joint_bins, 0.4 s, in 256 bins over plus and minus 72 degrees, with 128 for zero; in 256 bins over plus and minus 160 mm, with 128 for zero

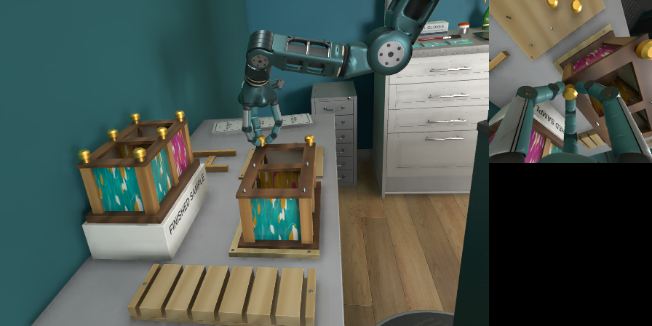R joints -62 21 82 -36 -86 -116, 346 366 158, 0 0 -100, -100 9 0, 18, tips 0 -19 152, 14 8 152, -15 9 152. Torso joints 833. Base. Camera -560 735 525, 86 -30 -40, -37 -92 -11

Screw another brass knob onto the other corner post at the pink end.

129 145 99 126 92 191 6 128 128 128 128 128 128 128 128 128 128 128 128 128
